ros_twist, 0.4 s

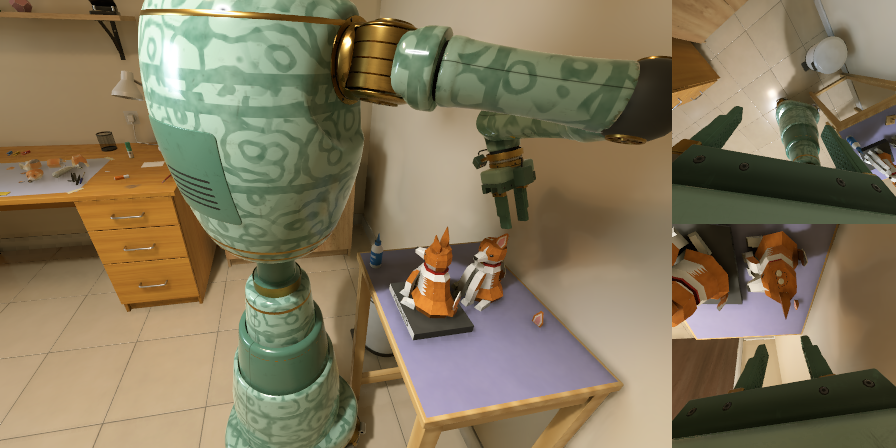R 281 -464 260, -11 -42 -90, 90 -42 8, 46. L 454 242 365, 0 0 -100, 0 -100 0, 110. Base. Camera -434 -483 606, 70 48 -53, 58 -81 3

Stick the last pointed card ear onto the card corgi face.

right_twist: {linear: {x: 0.013, y: -0.174, z: -0.143}, angular: {x: 0.33, y: -0.03, z: -0.24}}
right_gripper: {position: 0.046}
left_twist: {linear: {x: 0.000, y: 0.000, z: 0.000}, angular: {x: 0.00, y: 0.00, z: 0.00}}
left_gripper: {position: 0.110}
cmd_vel: {linear: {x: 0.000, y: 0.000}, angular: {z: 0.000}}
